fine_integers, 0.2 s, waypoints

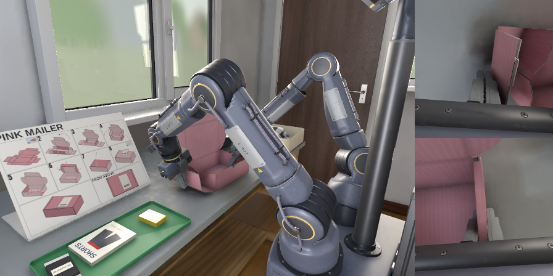R 529 -122 20, 52 3 -85, 6 -100 1, 9. L 497 189 41, 2 -37 -93, 6 -93 37, 1. Base. Camera -133 734 447, 66 -70 -28, -73 -69 1
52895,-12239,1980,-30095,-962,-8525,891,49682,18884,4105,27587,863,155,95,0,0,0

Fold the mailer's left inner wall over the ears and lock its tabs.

53131,-12154,1538,-29953,-928,-8886,0,49714,17986,6000,27559,889,114,3686,7,1,1
